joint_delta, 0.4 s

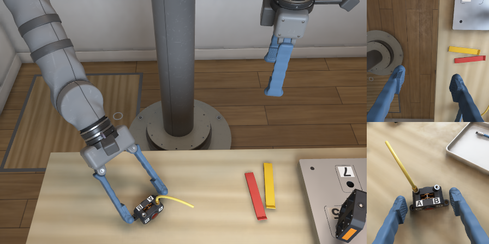R joints 96 5 -148 63 35 8 86, 742 0 29, 49 51 -71, 72 -69 0, 75. L joints 77 44 -63 98 137 -141 11, 542 251 221, 0 0 -100, 100 -8 0, 80. Camera 1055 113 698, -62 -5 -78, -6 100 -2

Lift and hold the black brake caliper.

R496500504496483498516460
